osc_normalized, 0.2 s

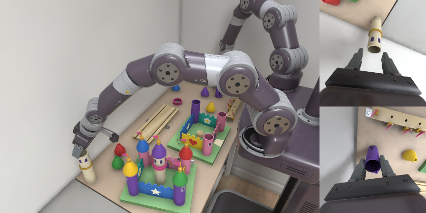R 369 -425 113, 1 0 -100, -37 93 0, 42. L 622 417 187, 48 12 -87, -24 97 0, 55. Base. Camera 62 745 784, 44 -68 -59, -86 -52 -3

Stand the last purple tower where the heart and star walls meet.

[-0.002, 0.003, 0.075, 0.000, 0.000, 0.000, 0.16, 0.000, 0.000, 0.000, 0.000, 0.000, 0.000, -0.17, 0.000, 0.000, 0.000]
